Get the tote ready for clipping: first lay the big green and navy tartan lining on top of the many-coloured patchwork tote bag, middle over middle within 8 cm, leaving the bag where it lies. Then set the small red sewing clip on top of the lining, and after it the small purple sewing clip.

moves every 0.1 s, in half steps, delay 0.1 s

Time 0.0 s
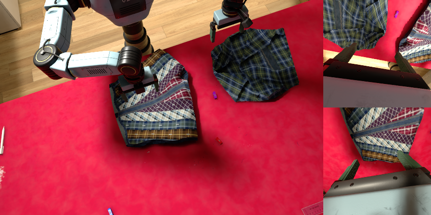C564 R462724374499600500595501532110e392685389 L547717431500600501405500468110e566643501

hold
R500506500 L500506500
R500518500e500518500 L500518500e500518500
R500534500e500536500 L500536500e500536500
R500548500e500546500 L500548500e502544499
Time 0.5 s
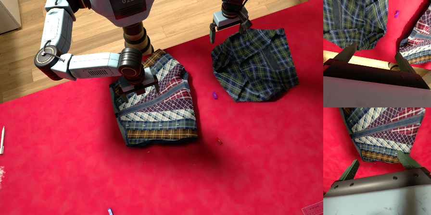C564 R462728374499600500595501532110e392689389 L547722431500600501405500468110e566647501

R500546500e500542500 L500546500e502542499
R500544500e500540500 L500542500e500540500
R500540500e500540500 L500540500e500540500
R500536500e500538500 L500536500e498538501
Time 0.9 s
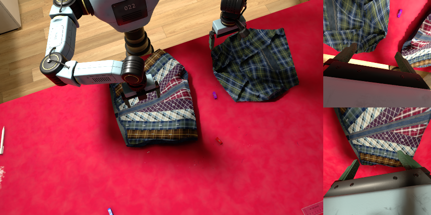C564 R462738374499600500595501532110e392698389 L547732431500600501405500468110e567656501

R500524500e501530502 L500524500e498534504
hold
hold
hold
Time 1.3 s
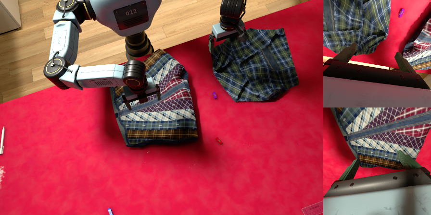C564 R462741374499600500595501532110e392702389 L547734431500600501405500468110e566660501

hold
hold
hold
L506498501
L514496502499498498500
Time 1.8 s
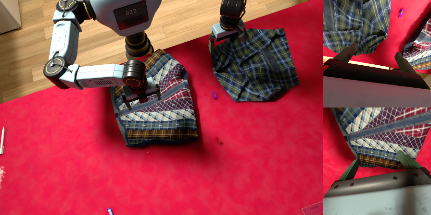C564 R462741374499600500595501532110e392702389 L547735431500600501405500468110e566660501

L522492502496496498500
L532488505495494497500e500500523
L543484509495492497500e500500528
L551480513495492497500e503504533
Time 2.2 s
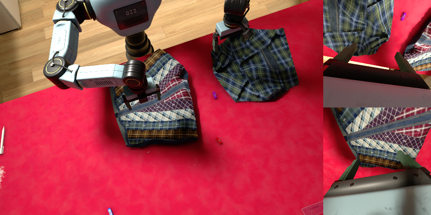C564 R462741374499600500595501532110e392702389 L553732432502600498406501465110e567661506

L558480518493490495500e506508539
L566480521493488495500e507512543
L571480528493488495500e506516546
L573482531492488496500e506520549
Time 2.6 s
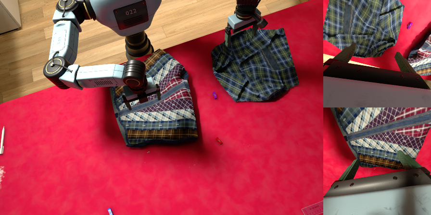C564 R462741374499600500595501532110e392702389 L565728436504600494409501458110e568663513

L574486538493486498500e507526551
L575490542493486498500e507532551
L573496544494488499500e508536548
L570504546496490501500e508542542
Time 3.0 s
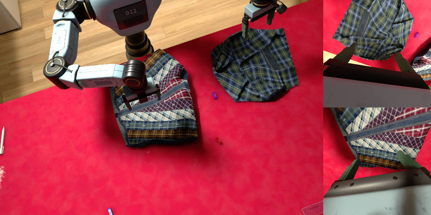C564 R462741374499600500595501532110e392702389 L584725445507599488415500448110e570671528

L565512546497490503500e510546538
L559520542495492504500e511552532
L554526539497494505500e511554527
L548532534499496506500e514558514
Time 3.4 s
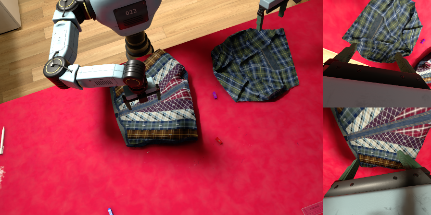C564 R462741374499600500595501532110e392702389 L598728455505599484418495443110e573683535

L541538526499498506500e513558510
L534542517501502507500e514558499
L526540507502504506500e514554492
L520540499504506505500e515550483
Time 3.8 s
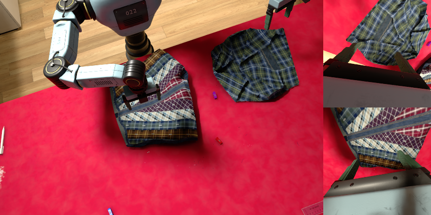C564 R462741374499600500595501532110e392702389 L606736460499599484419490443110e576695536

L517538492504510505500e516546475
L512534486504512505500e516540472
L508528481504512502500e512530467
L507520477504512499500
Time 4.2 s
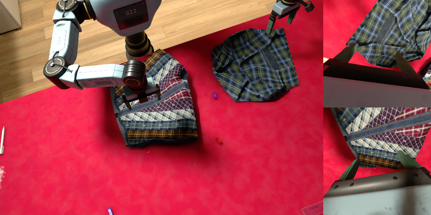C564 R462741374499600500595501532110e392702389 L609745458494599487415488449110e579704529

L506516475507512499500
L506510475506512498500e512518460
L504504473507512497500
L504498476506512495500
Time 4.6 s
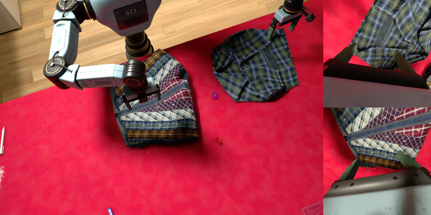C564 R462741374499600500595501532110e392702389 L611748452494599492410491456110e581709521

L504496476506512495500
L505492481506510495500
L505492483506508495500
L504492486503508495500
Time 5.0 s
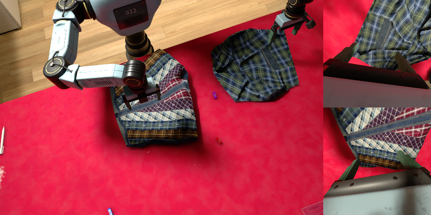C564 R462741374499600500595501532110e392702389 L612747448497600497407496464110e581712513

L503492488502506496500
L504492492503504497500
L502494493503502497500e503480495
hold
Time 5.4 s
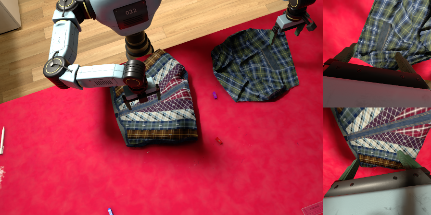C564 R462741374499600500595501532110e392702389 L612745445499600500405499468110e582710510

Le499474506
Re498498501 Le502476506
hold
hold
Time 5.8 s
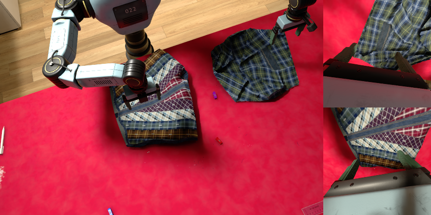C564 R462741374499600500595501532110e392702389 L612745445500600500405500468110e582707511

R508498504500504497500
R520500512502510496496 L500502500
R535502521502520493500
R549502530502526490496 L502504499500500500496
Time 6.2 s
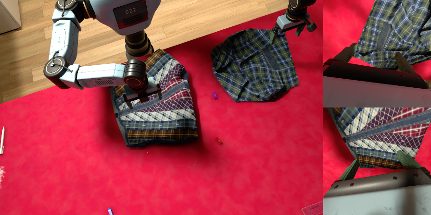C564 R465741375502600501596498526106e394702389 L612745445500600500405500468110e582707511

R554504536506530488500 L500504500
R557504536506532485497 L500506500500502500497
R559502535506532488500 L500508500
R560502536507532487496 L500508500500500500497
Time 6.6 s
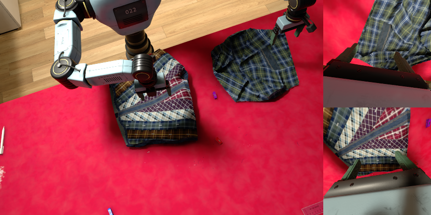C564 R477742383511599503599489503099e401704390 L612746445500600500405500469104e582707511

R561504538507532487500 L501508502
R558504538508532488497 L500508500500500500496
R560502536510532487500 L500510500
R559502535510530487496 L500512500500500500496
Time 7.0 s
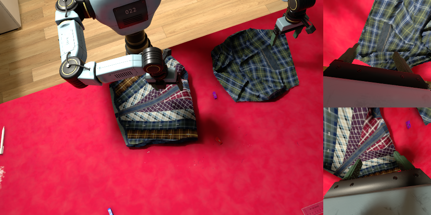C564 R491743391521598504595480478092e408706392 L613748445500600500405500469097e582707511

R557502536513530487500 L500512500
R558502538513532487496 L500514500500500500495
R560504536513532487500 L500516500
R560504536514530489497 L500514500500500500495
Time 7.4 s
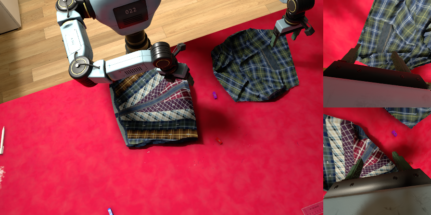C564 R502743398531595506586475456084e413708393 L613750445500600500405500468088e582708512

R560506536514528489500 L502514499
R557508536514530489496 L502514499500500500497
R558510538517530489500 L500514500
R560512536517528489497 L500512500500500500496
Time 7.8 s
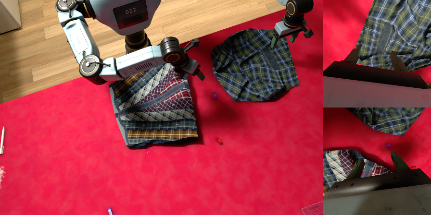C564 R517745407541591508569475432077e424712398 L613754445500600500405500469080e582708512

R560514536517528489500 L500510500
R557516536518528488496 L500510500
R557518536520528489500 L500510500
R557520536520528489496 L500508500500500500496
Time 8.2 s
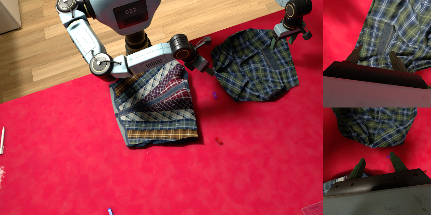C564 R530748415551585511551480416070e431716403 L613756445500600500405500468076e582709512

R560522536520528489500 L500506500
R559524535520526489497 L500506500
R556524535521524491500
R549524532521522491500 L500504500
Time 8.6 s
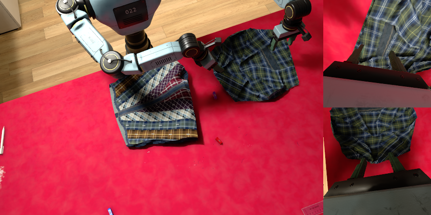C564 R544753423559580512531492405063e439722410 L613758445500600500405500469072e581709513

R537518524515516493500
R524512514509510495500 L500502500
R511504507
hold
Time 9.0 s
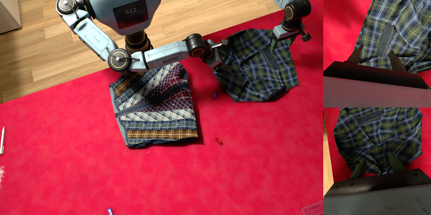C564 R551757428564576514520500402063e443725414 L613758445500600500405500469072e581709513

R500500500
hold
R500504500 L500502500
R500514500500502500500 L500514500
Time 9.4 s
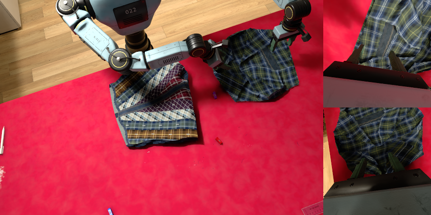C564 R551757428564576513520500402063e443725414 L613759445500600500405500469072e581709513

R500532500 L500532500
R502556499 L500556500
R500572497 L500574500
R500570500499500498500 L500572500
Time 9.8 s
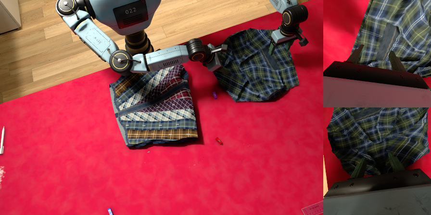C564 R551768428564576513520500402063e442730415 L613770445500600500405500468072e581711513

R500558500 L499558498
R500538500500500500497 L499538498
R497526500 L502520499
L502520499501500502497
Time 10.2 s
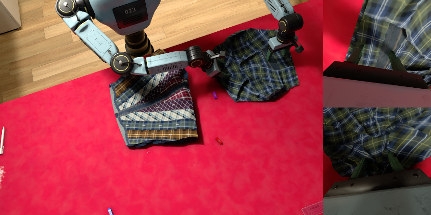C564 R551774428566574513520500402060e441734417 L613777445500600499405500468072e581713512

hold
hold
hold
R500528497497500505503
hold
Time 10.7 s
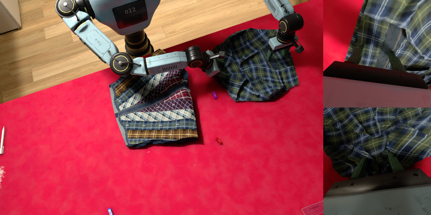C564 R551774428567573513520500402061e441734416 L613777445500600500405500468070e581713512

hold
R499528498498502507500
hold
hold
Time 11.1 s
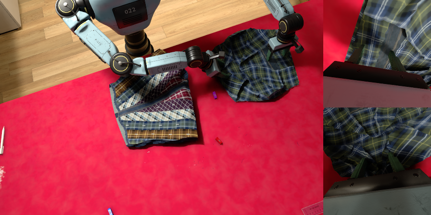C564 R551774428567573513519500402062e441734416 L613777445500600500405500468070e581713512

R502518499498500507490 L500514500500500500490
R502508499498500507490 L497508500500500500490
R504508499498500504490 L497506500500500500490
R505506496497500503490 L497506500500500500490
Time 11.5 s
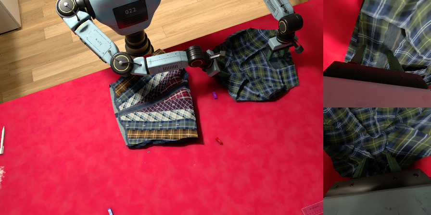C564 R552774428565574514519501402051e442734417 L612777445500600500405500468058e581713512

R503506497497500503490 L497506500501500502490
R503508497497500503490 L497506500501500502490
R505508496498502501490 L497506500500500500490
R505508496498502501490 L497506500500500500490
